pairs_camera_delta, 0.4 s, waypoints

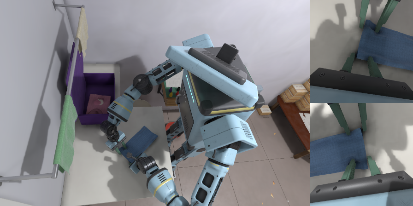R -202 290 1136, 25 74 63, -65 61 -46, 37. L -128 353 1107, -43 20 88, 64 -62 46, 39. Base. Camera 1139, 13 -55 -82

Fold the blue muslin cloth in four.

R: position x=+0 y=+2 z=+3 rotation rx=+0.2 ry=-0.1 rz=+0.1 | L: position x=+0 y=+1 z=+3 grip=+1 | base forward=+0 left=+0 turn_left=+0.0
